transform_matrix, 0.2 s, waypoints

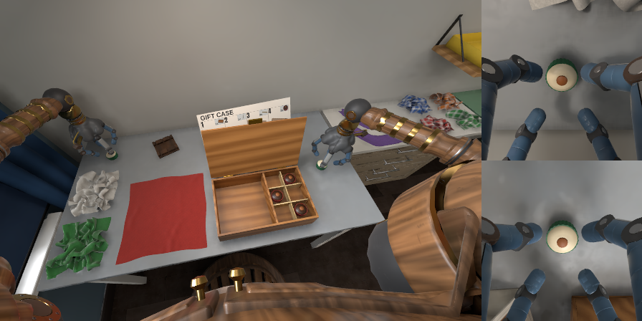R 530 -509 79, 0 0 -100, -70 71 0, 70, tips 0 -45 179, 45 0 179, 0 45 179, -45 0 179. L 793 527 78, 0 0 -100, -70 71 0, 68, tips 0 44 179, 44 0 179, 0 -44 179, -44 0 179. Base. Camera 106 -14 809, 55 -11 -83, -19 -98 0
right matrix: -0.711 -0.703 -0.001 0.530 -0.703 0.711 0.000 -0.509 0.001 0.001 -1.000 0.079; gripper: 0.070; thumb: 0.000 -0.045 0.179; index: 0.045 0.000 0.179; middle: 0.000 0.045 0.179; ring: -0.045 0.000 0.179
left matrix: -0.712 -0.702 0.004 0.793 -0.702 0.712 0.002 0.527 -0.005 -0.002 -1.000 0.078; gripper: 0.068; thumb: 0.000 0.044 0.179; index: 0.044 0.000 0.179; middle: 0.000 -0.044 0.179; ring: -0.044 0.000 0.179
base: 0.000 0.000 0.000

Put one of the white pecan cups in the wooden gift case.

right matrix: -0.711 -0.703 -0.001 0.529 -0.703 0.711 0.000 -0.508 0.000 0.000 -1.000 0.065; thumb: 0.000 -0.044 0.179; middle: 0.000 0.044 0.179; ring: -0.044 0.000 0.179
left matrix: -0.712 -0.702 0.005 0.793 -0.702 0.712 0.003 0.527 -0.006 -0.001 -1.000 0.066
